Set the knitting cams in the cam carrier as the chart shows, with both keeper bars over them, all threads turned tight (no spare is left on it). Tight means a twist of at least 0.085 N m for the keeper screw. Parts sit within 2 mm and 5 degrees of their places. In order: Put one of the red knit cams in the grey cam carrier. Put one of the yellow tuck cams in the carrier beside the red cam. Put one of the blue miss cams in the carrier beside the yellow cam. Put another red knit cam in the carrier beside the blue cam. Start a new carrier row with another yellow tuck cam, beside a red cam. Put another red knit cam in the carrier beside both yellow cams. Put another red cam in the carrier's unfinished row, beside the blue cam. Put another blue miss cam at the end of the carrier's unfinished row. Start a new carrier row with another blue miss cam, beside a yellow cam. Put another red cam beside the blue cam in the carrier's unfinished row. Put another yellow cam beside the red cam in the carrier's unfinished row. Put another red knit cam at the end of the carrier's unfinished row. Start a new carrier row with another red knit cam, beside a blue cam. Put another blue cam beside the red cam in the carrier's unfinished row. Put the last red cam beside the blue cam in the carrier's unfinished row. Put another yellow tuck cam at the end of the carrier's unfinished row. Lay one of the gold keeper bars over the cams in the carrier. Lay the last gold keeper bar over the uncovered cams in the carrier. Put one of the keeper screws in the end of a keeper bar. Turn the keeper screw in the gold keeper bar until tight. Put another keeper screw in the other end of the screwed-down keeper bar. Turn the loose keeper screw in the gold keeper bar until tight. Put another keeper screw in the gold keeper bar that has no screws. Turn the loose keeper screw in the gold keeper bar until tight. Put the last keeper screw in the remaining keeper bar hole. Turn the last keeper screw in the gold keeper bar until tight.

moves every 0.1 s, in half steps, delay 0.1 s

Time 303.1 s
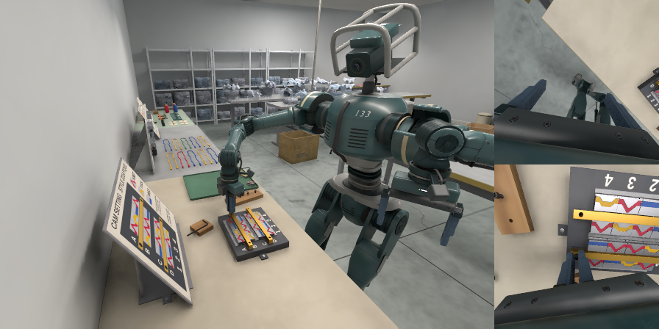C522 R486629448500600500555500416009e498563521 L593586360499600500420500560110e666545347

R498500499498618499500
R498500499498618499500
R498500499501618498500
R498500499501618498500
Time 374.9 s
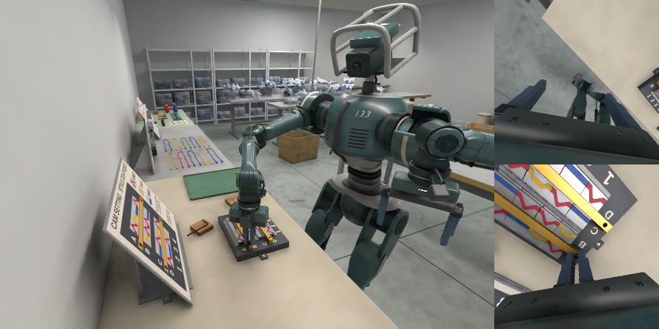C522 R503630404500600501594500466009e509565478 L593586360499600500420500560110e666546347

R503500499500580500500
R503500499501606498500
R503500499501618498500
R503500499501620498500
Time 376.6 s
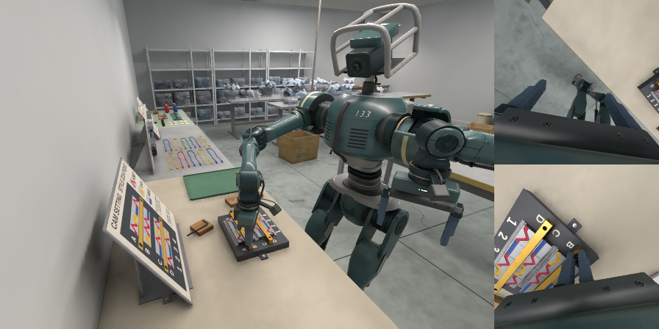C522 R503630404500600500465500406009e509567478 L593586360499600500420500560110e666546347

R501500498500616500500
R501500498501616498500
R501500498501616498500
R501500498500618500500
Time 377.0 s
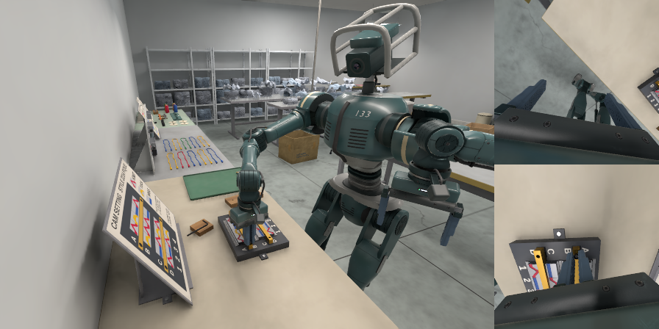C522 R503630404500600501410500456009e509568478 L593586360499600500420500560110e666546347

R499500497500618500500e506518502
R499500497500616500500
R499500497500618500500
R498500499500610500500
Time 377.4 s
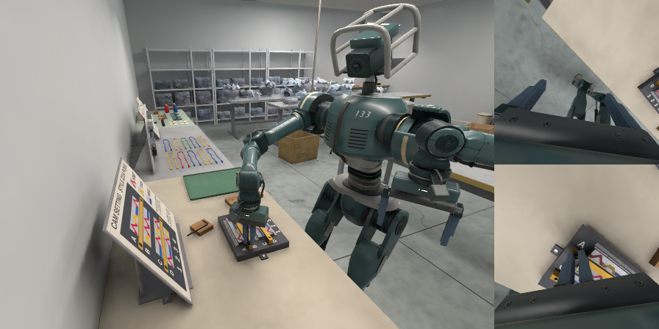C522 R503630404500600501409500541009e510572478 L593586360499600500420500560110e666546347

R500500500500464500500
hold
hold
hold
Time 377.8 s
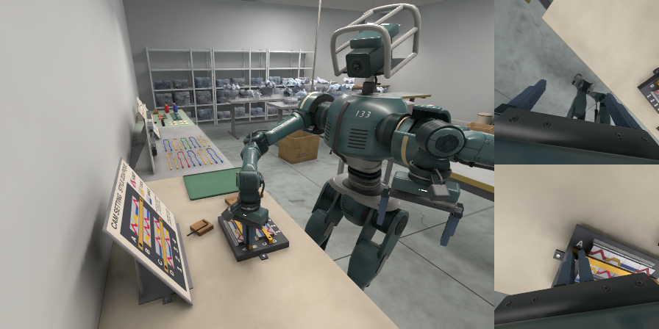C522 R503630404500600501413500549009e511571478 L593586360499600500420500560110e666546347

hold
R500500500500500500510
R500500500500500500506
hold
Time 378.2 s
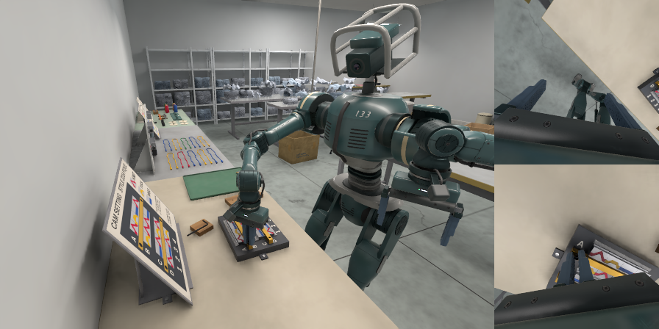C522 R503630404500600501412499547018e510571478 L593586360499600500420500560110e666546347

hold
R500500500500492500500
R500500500500472500500
R500500500500454500500
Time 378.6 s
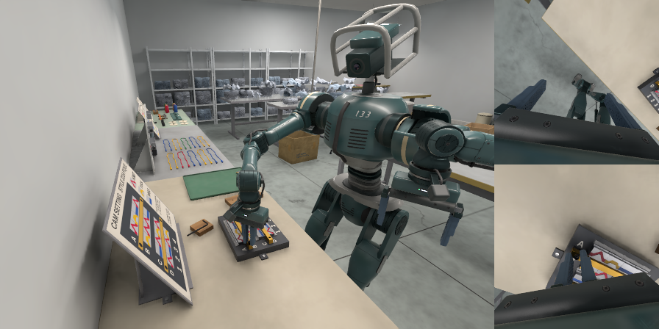C522 R503630404500600501410499545014e510571478 L593586360499600500420500560110e666546347

R499500502500448500500
R499500502500456500500
R500502500500476500500
R500504500500492500486
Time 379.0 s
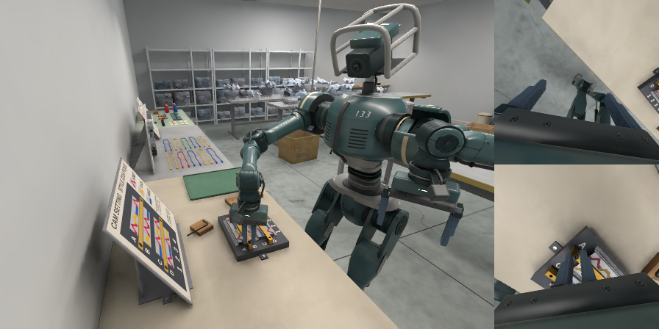C522 R503630404500600501400500510014e510570478 L593586360499600500420500560110e666546347

hold
hold
hold
hold
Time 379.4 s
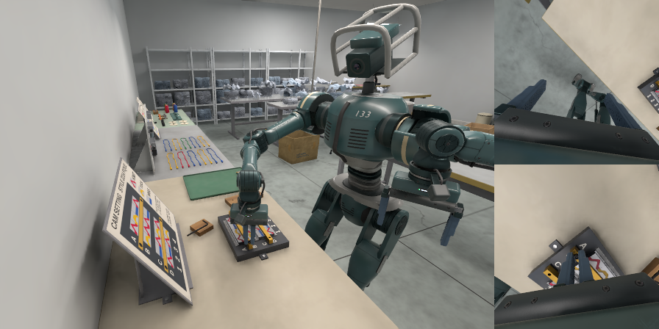C522 R503630404500600501400500508009e510570478 L593586360499600500420500560110e666546347

hold
R500504500500516500500
R500504500500552500500
R500506500500580500500
R499506502501592498500
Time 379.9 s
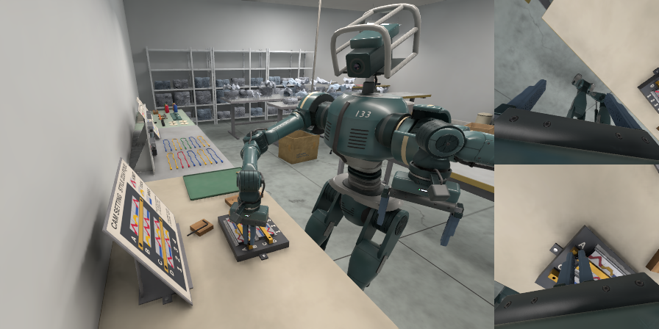C522 R503630404500600501405499532009e510570478 L593586360499600500420500560110e666546347

R499506502501594498500
R499506502501596498500
R499506502502596501500
R501506503502596501500
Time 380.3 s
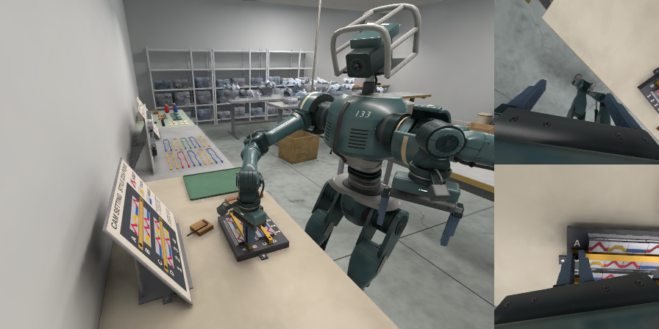C522 R503630404500600500447500585009e511572478 L593586360499600500420499560110e666546347

R502506501501596498500
R502506501501594498500
R500506500501594498500
R500506500500594500500
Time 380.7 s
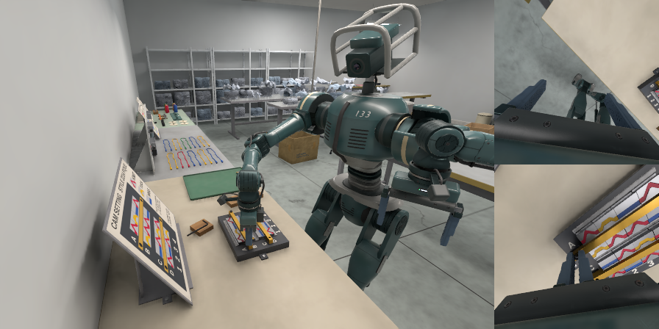C522 R502630404500600501522499597009e512575478 L593586360499600500420500560110e666546347

R502506501500582500500
R503506499501546498500
hold
hold
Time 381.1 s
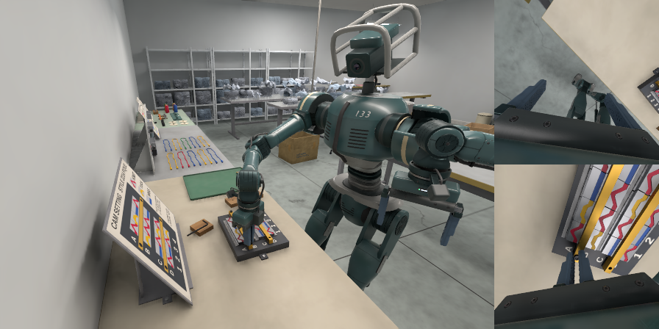C522 R502630404500600501556499583009e512576478 L593586360499600500420500560110e666546347

R501498498500500500513
R501494498
R501486498
R502480501
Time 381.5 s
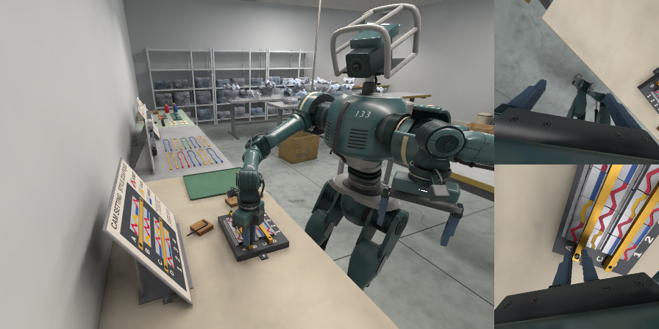C522 R503629404500600501556499583022e512576478 L593586360499600500420500560110e666546347

R499478508498492499500
R498480518500480500500
R499486540500456500500
R502496558500432500500
